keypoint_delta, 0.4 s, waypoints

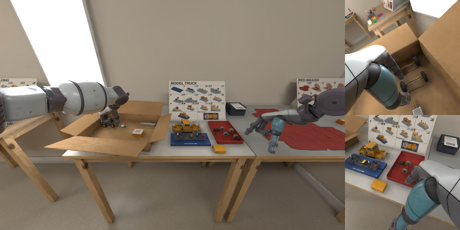R 373 341 415, -42 89 -17, -7 16 98, 85, tips 22 -13 152, 21 129 153, 9 54 93. L -405 436 690, 1 99 10, 99 0 -12, 22, tips 21 -29 153, 22 -88 155, 9 -54 93. Base. Head 0 28. Camera 468, 0 47 88, 100 0 0

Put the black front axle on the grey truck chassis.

R500500500500500504500499495t500500500i501500501m500500500 L500499500493501501507501499t500495500i500505500m500500500 B500500500
